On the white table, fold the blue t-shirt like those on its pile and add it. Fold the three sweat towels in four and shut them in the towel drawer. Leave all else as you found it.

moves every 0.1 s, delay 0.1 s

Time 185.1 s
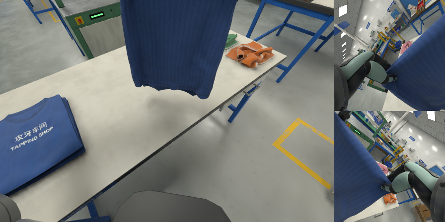C551 R519524347499596526494474596004t515527605i518544606m503543606e585519290 L469524354504596526487526404004t511476605i518459605m502459607e400518297 E505541

Lt504473490
hold
hold
hold
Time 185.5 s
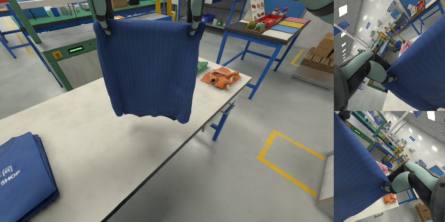C545 R509525347496596526486474595004t515527605i518544606m503543606e580520296 L459526350502596526495526404004t511475605i518459605m502459607e394519288 E500536

hold
hold
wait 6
B500501502
B498503509
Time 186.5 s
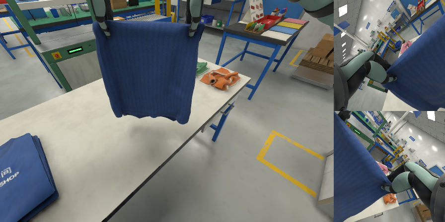C545 R509525347496596526486474595004t515527605i518544606m503543606e580520296 L459526350502596526495526404004t511475605i518459605m502459607e394520287 E500535

B496507521
L498498497500500500500 B494511532
B492515542
B490518552
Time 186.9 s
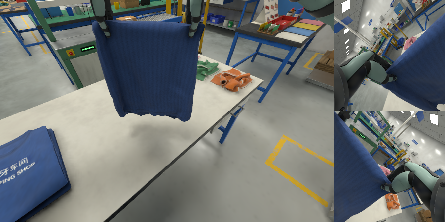C545 R509525347496596526486474595004t516527605i518544606m503543606e581520295 L459526349501597526495526404004t511475605i518459605m502459607e395519289 E500535

L497498498 B489521560
B487523566
B486525571
B485526575
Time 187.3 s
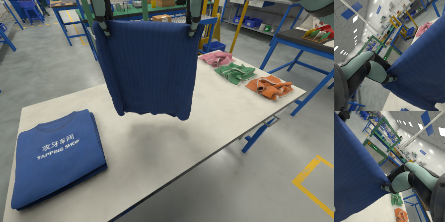C545 R509525347496596526486474595004t516527605i518544606m503543606e583520294 L459526349501597526495526404004t511475605i518459605m502459607e398519290 E500535

B485526576
B485526575
B485525573
B486524570
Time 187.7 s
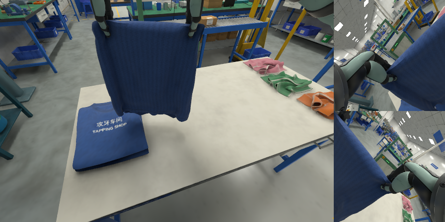C545 R509525347496596526486474595003t516527605i518544606m503542606e584520294 L459526349502597526495526404004t511475605i518459605m502459607e399519291 E500535

B487522564
B489520556
B491517548
B493513538
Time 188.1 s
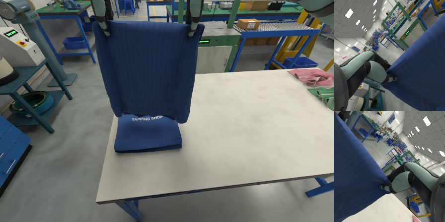C545 R509525347497596526486474595003t517527605i518544606m503542605e583520295 L459526350502596526495526404004t510475605i518459605m502459607e398519290 E500535

B495510528
B497506516
R503498499500499500500
R503498499
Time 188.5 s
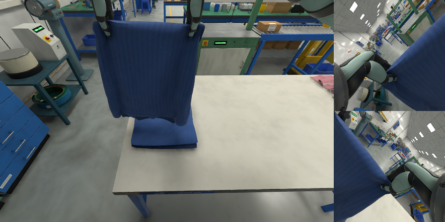C545 R509525347497596526486474595003t517527605i518544606m503542605e581521296 L459526350502596526495526404004t510475605i518459605m502459607e396519288 E500535

hold
hold
hold
hold
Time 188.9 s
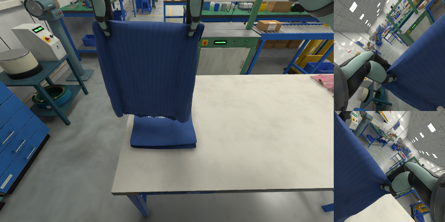C545 R509525347496596526485474595003t517527605i518544606m503542605e579521296 L459526350501597526495526404004t510475605i518459605m502459607e394519287 E500535

R500498499 L500498499
R502499503 L502499503
R502500508501500500500 L502500507501500500500
R502500513 L502500512502499500500
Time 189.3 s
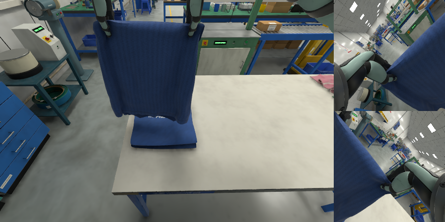C545 R509525349497596526485473595003t517527605i518544606m503542605e580521296 L459526351501596526495526404004t510475605i518459605m502459607e395520288 E500535

R502500517502500501500 L502499516502499500500
R503501521503500501500 L503500520502499500500
R504501522503500500500 L504501521503499500500
R504501523503500500500 L504501522503499500500
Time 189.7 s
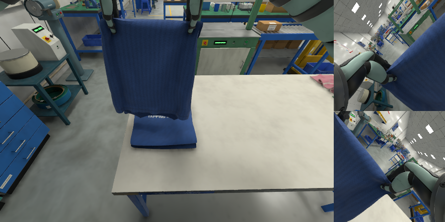C545 R510526358496596529485471595003t517527605i518544606m503542605e578524298 L460526359501596529496529404004t510475605i518459605m502459607e398522291 E500535

R503500523503500501500 L503500522503499500500
R503500523503500501500 L503500522503499500500
R503501523503500500500 L503500521503499500500
R503501523503500500500 L503500521504499500500
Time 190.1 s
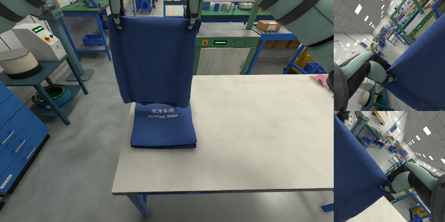C545 R511527369496595532485468594003t517527605i518544606m503542605e575527300 L461527370501595532498532405004t510475605i518459605m502459607e404524295 E500535

R503500523503500501500 L503500522504499500500
R503500523503500501500 L504500522503499500500
R503501523504500501500 L504500522503499500500
R504501523 L503500522504499500500
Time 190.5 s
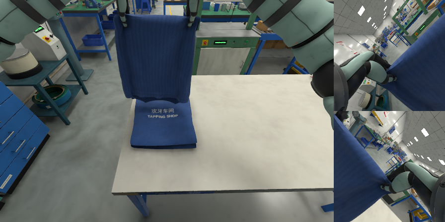C545 R513528380495594535486465592003t517527605i518544606m503542605e571530302 L463528381500594535499535406004t510475605i518459605m502459607e410526298 E500535

R503500523503499500500 L503500522
R502500523504499501500 L503501521503499500500
R503500523504500501500 L503500521504499500500
R503500523 L504500522504499500500
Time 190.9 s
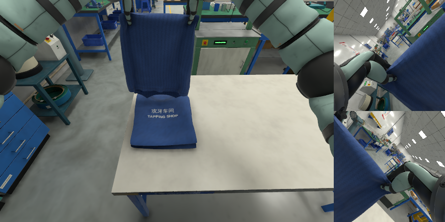C545 R514529392494592539485461591003t517527605i518544606m503542605e565531303 L464529391500592539500539408004t510475605i518459605m502459607e417527301 E500535

R503499522503500501500 L504500521503499500500
R502499520504500501500 L503500519503499500500
R502499518 L502499517503499500500
R501499513502500500500 L502498513503500500500
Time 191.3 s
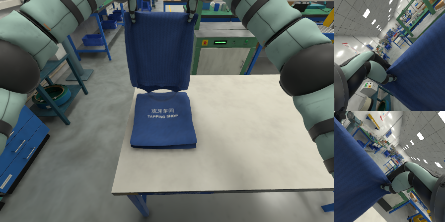C545 R515530402493591541485458590003t517527605i518544606m503542605e557530304 L465530401499591542502542409004t510475605i518459605m502459607e427527303 E500535

R501499508502500500500 L502498508
R501498503 L501499502
hold
L500498497501499500500
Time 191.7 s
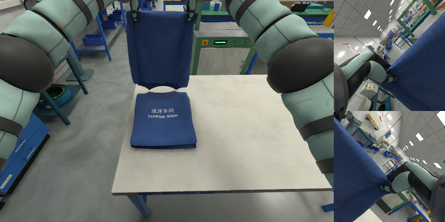C545 R515530407493590543485457589003t517527605i518544606m503542605e550528303 L466530405499590543501543410004t510475605i518459605m502459607e434527303 E500535

R500498496
hold
R501499496501500500500
hold
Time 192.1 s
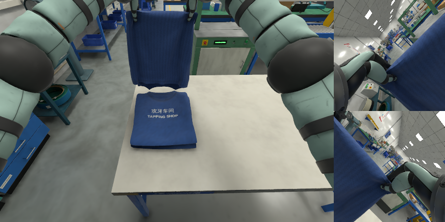C545 R515530406493590543485456589003t517527605i518544606m503542605e550528303 L466530405499590544502544410004t510475605i518459605m502459607e434527303 E500535

L500498496
L499498495
hold
hold
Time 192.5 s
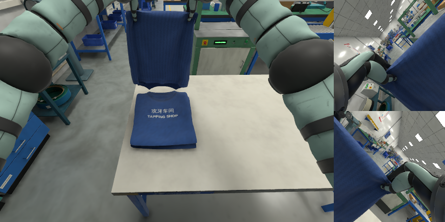C545 R515530406493590544485456589003t517527605i518544606m503542605e551528303 L466530405499590544502544410004t510475605i518459605m502459607e433527303 E500535

R500498497
hold
hold
hold
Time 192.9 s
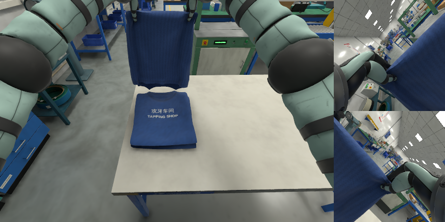C545 R515530406493590543485456589003t517527605i518544606m503542605e550528303 L466530405499590544502544410004t510475605i518459605m502459607e433527303 E500535

hold
hold
hold
hold
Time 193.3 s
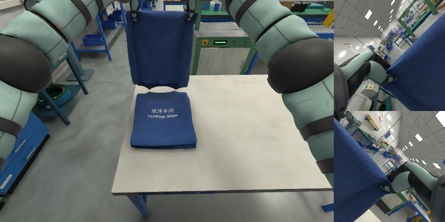C545 R515530406493590543485456589003t517527605i518544606m503542605e550528303 L466530405499590544502544410004t510475605i518459605m502459607e433527303 E500535

hold
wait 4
B503500501
B512501504
B523502507
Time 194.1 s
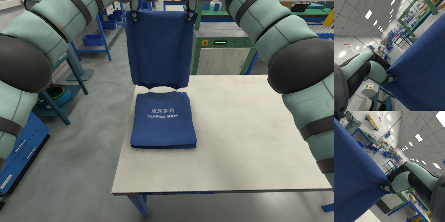C545 R515530407493590544485456588003t517527605i518544606m503542605e550528304 L466530405499590544502544410004t510475605i518459605m502459607e433527304 E500535

B527502507
B522501506
hold
hold
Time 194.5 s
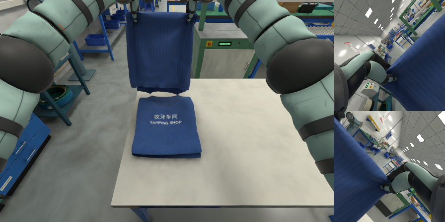C546 R515532407493590543485457589003t517527605i518544606m503542605e550528302 L466532405499590543502543410004t510475605i518459605m502459607e434527301 E500535

hold
hold
hold
R500506504
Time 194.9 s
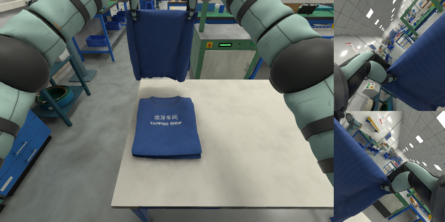C545 R515529406493589544485455588003t517527605i518544606m503542605e550528305 L466529405499590545502545411004t510475605i518459605m502459607e432527305 E500535

hold
L500497497
hold
hold
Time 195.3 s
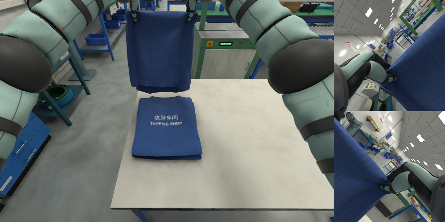C545 R515531406493590543485456589003t517527605i518544606m503542605e550528303 L466531405499590543502543410004t510475605i518459605m502459607e433527302 E500535

hold
R503504498 L502504499
R505507498500501500500 L505508499500501500500
R508510495 L508510497
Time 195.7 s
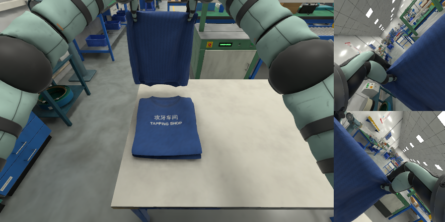C545 R516531406493590544485456589003t517527605i518544606m503542605e551529304 L466531405499590544502544410004t510475605i518459605m502459607e433527303 E500535

R510512492500501500500 L509511495500501500500
R508512490500501501500 L508511494
R505512489500501501500 L504512493500501499500
R502512486 L501512489500501499500
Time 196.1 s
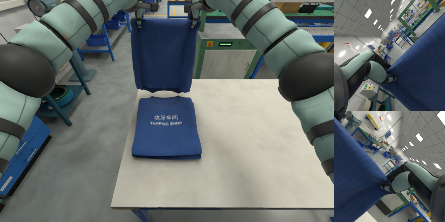C545 R519537404494590544487456589003t517527605i518544606m503542605e562536304 L470537404499590544501544410004t510475605i518459605m502459607e430532304 E500535

R500510482 L499510484
R500509479 L499509479
R500508477 L499509476
R500508478 L500509476
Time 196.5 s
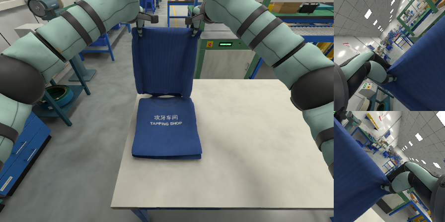C545 R520542398494590544488456589003t517527605i518544606m503542605e570540303 L470542398500590544500544410004t510475605i518459605m502459607e423535304 E500535

R500509480 L500509478
R500511481 L500510481
R500512482 L499512482e488505497
R500512483 L499512483
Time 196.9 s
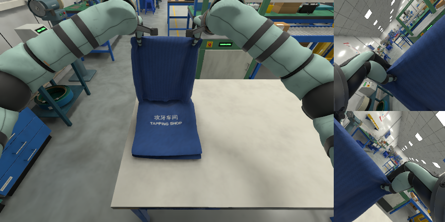C545 R520547389494590544488455589003t517527605i518544606m503542605e577545302 L470547389500590544500544410004t510475605i518459605m502459607e415539302 E500535

R500513484 L500513483
R500513484 L500513483
R500513484e510506496 L500513484
R500514484 L500513485
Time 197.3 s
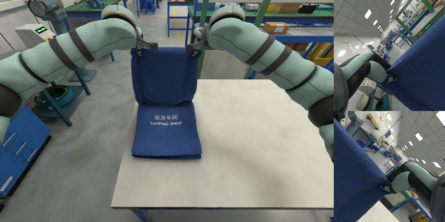C545 R520554382494590544488455589003t517527605i518544606m503542605e582549300 L470554382500590544500544410004t510475605i518459605m502459607e409542301 E500535

R499514484 L500514484
R500513484 L500514484
R500513484 L499514484500500500500
R500514484 L499513484
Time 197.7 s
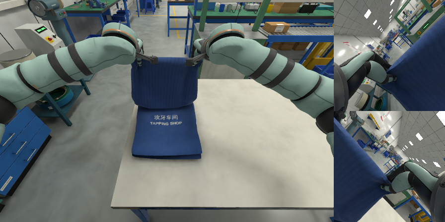C545 R520560376494590544488456589003t517527605i518544606m503542605e587552298 L470560376500590544500544410004t510475605i518459605m502459607e405545299 E500535

R500513484 L500514484
R500513484 L500513484
R500514484 L500513484e495505497
R500512485 L500512485
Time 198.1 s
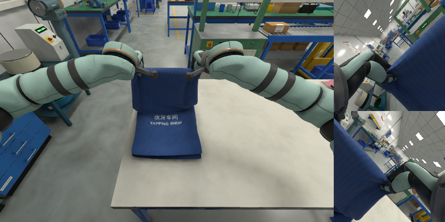C545 R520567369494590544488456589003t517527605i518544606m503542605e590556296 L470567369500590544500544410004t510475605i518459605m502459607e402549298 E500535

R500510487 L500511486
R500508490 L500508489
R500506493 L500505493
R500502495 L500502496
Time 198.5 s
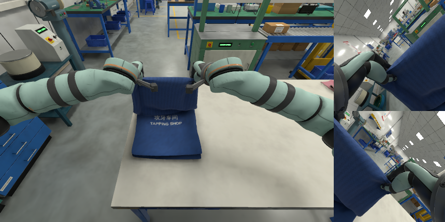C545 R520573364494590544488456589003t517527605i518544606m503542605e592560294 L470573364500590544500544410004t510475605i518459605m502459607e400552297 E500535

hold
hold
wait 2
L500498500
L500498501
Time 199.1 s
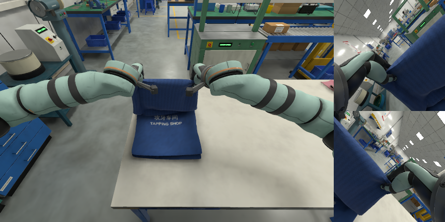C545 R520574363494590544488456589003t517527605i518544606m503542605e593560294 L470574363500590544500544410004t510475605i518459605m502459607e399552297 E500535

hold
hold
hold
hold
R500501496 L500501496
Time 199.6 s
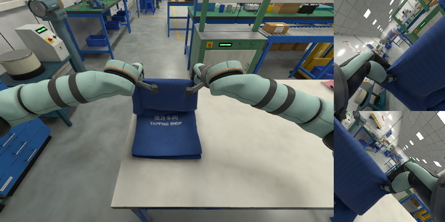C545 R520574363494590544488456589003t517527605i518544606m503542605e593560294 L470574364500590544500544410004t510475605i518459605m502459607e400552297 E500535

R500504493 L500504493
R500506491501500500500 L500506490501500500500
R500508488 L500508488
R500510486501500500500 L500511486
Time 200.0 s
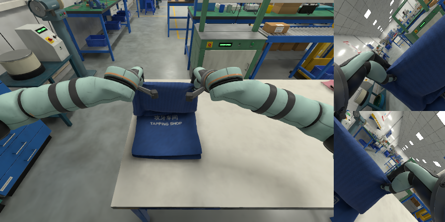C545 R520577359494589544488455589003t517527605i518544606m503542605e594563292 L470577360500589545500545411004t510475605i518459605m502459607e399554296 E500535

R500512485 L499512485501500500500
R500512484501500500500 L500512484
R500512484 L500512484501500500500
R499512484501500500500e503507496 L500512484e497507498
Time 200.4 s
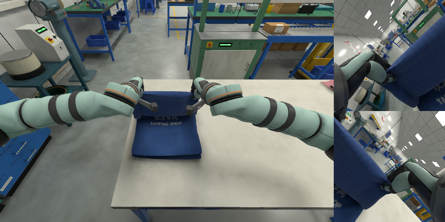C545 R520582354493589545488454588003t517527605i518544606m503542605e596566291 L470582355501589546500546411004t510475605i518459605m502459607e397558295 E500535

R499511485 L500511485501500500500e498506498
R500512485501500500500 L500511485
R500512484 L500512484
R500512484 L500512483501500500500
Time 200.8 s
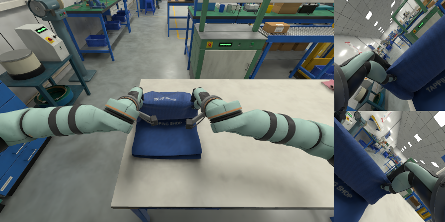C545 R519589346493588547488453587003t517527605i518544606m503542605e598571287 L470589347501588547500547412004t510475605i518459605m502459607e396562293 E500535

R500511484501500500500 L500512484
R500512484 L500511484501500500500
R500512484501500500500 L500512484
R500511484501500500500 L500512484501499500500e500510497
